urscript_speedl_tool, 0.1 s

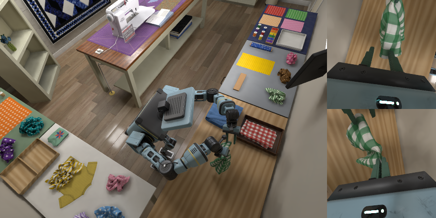R 323 1229 446, 53 85 -3, 72 -47 -50, 4. L 390 1264 556, 0 80 -60, -85 32 41, 41. Base. Camera 1576, -6 82 56, 100 8 0

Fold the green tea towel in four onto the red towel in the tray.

speedl(in_tool([0.000, 0.000, 0.000, 0.00, 0.00, 0.00]), a=5) # right
rq_move(243) # right
speedl(in_tool([-0.007, -0.003, -0.087, 0.00, 0.00, 0.00]), a=5) # left
rq_move(159) # left
set_base([0.000, 0.000, 0.00])
